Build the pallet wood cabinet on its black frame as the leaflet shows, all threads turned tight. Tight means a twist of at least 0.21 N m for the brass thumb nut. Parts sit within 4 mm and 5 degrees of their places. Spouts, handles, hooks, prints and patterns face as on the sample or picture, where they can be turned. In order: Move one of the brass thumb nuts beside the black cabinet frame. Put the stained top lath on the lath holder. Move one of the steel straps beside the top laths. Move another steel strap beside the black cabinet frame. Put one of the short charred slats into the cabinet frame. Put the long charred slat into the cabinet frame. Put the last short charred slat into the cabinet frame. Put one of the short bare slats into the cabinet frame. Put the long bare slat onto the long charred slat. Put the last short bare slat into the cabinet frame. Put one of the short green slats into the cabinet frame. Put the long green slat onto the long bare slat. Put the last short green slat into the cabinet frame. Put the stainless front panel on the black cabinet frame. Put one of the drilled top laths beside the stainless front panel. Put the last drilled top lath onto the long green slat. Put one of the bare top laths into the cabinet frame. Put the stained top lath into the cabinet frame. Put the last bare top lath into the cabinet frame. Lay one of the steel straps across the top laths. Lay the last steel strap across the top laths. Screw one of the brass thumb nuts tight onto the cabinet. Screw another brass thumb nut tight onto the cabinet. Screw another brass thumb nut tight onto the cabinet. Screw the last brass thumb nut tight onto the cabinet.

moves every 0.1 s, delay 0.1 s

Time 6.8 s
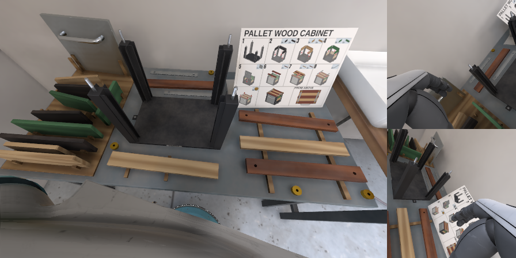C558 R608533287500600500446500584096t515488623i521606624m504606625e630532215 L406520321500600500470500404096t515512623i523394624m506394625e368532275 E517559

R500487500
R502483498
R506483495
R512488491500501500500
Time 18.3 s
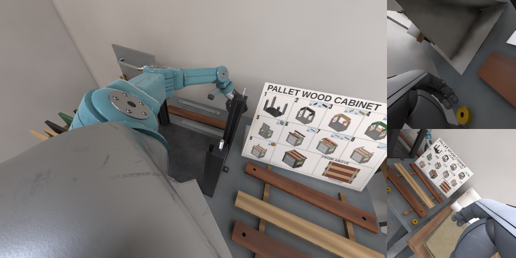C548 R608546159500600500528500596096t515488623i521606624m504606625e551534107 L553625393511597521410500544038t515480624i524427625m506427625e472562357 E566548

L500508500
L500504500
hold
L500500500
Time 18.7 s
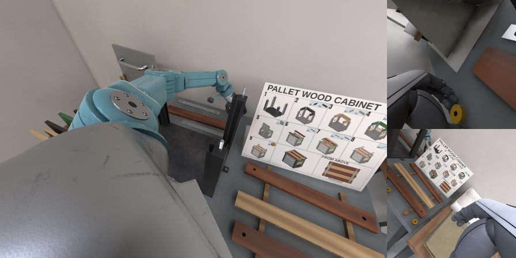C548 R608546159500600500528500596096t515488623i521606624m504606625e551534107 L554629393511597522410500544038t515480624i524427625m506427625e472563357 E566548

hold
Lt500497500i500502500m500502500
Lt500495500i500504500m500505500
Lt500495500i500504500
Lt500496500i500504500m500505500
Lt500496500i500504500m500505500
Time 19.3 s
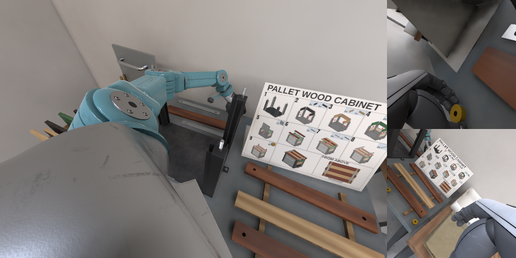C548 R608546159500600500528500596096t515488623i521606624m504606625e551534107 L554629393511597522410500544029t515475624i524431625m506431625e472563357 E566548

Lt500496500i500504500m500505500
Lt500501500i500505500m500505500
Lt500496499i499501500m500501499
Lt501490497i499502499m500502498
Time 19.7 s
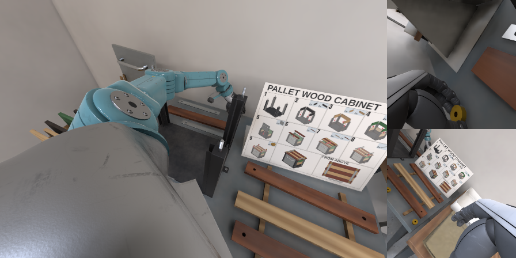C548 R608546159500600500528500596096t515488623i521606624m504606625e551534107 L554629393511597522410500544024t515475625i524435626m506436626e472563357 E566548

Lt501485496i499503498m500503498
L500499500t501487497i499505499
L500492500i499507498m500506498
L500482500
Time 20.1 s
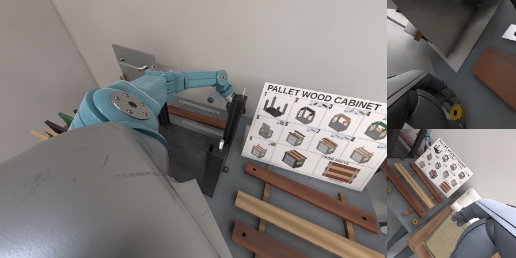C548 R608546159500600500528500596096t515488623i521606624m504606625e551534107 L553628393510597522410500544022t516471624i524433625m506435625e472563357 E566548

L500467500
L500454500e491478506
L500447500
L500445499
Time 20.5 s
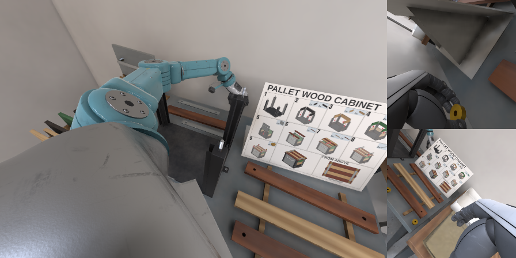C548 R608546159500600500528500596096t515488623i521606624m504606625e551534107 L553613393511597522410500544022t515472624i524434625m506435625e469557359 E566548

L500445498
L500444497
L497445497
L495445496
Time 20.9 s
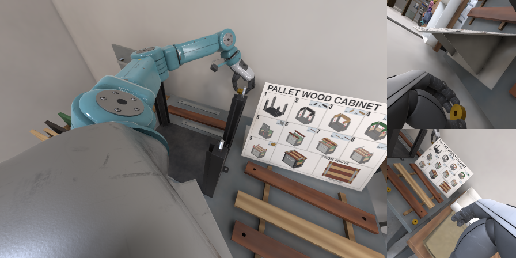C548 R608546159500600500528500596096t515488623i521606624m504606625e551534107 L553589392511597522410500544022t515472624i524434625m506435625e467549360 E566548

L490446494
L485449493
L480459493
L477471492
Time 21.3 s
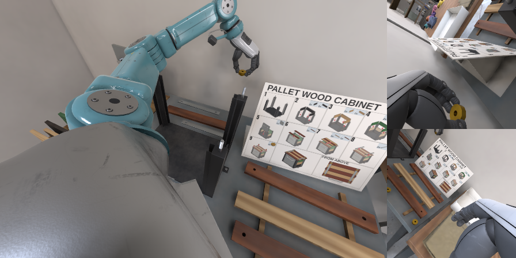C548 R608546159500600500528500596096t515488623i521606624m504606625e551534107 L548566390511597522410500544022t515472624i524434625m506435625e465543361 E566548

L474486491
L474499490
L480509492
L488514495
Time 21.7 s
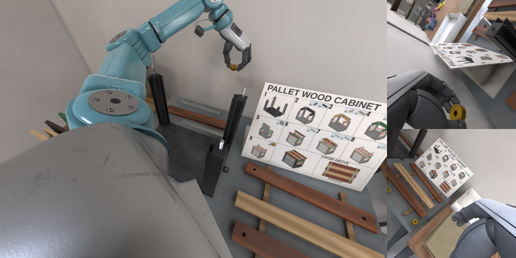C548 R608546159500600500528500596096t515488623i521606624m504606625e551534107 L537562386511597522410500544022t515472624i524434625m506435625e455539359 E566548

L495510498
hold
hold
R500499500
R499494500e498494499 L499494500e500496500
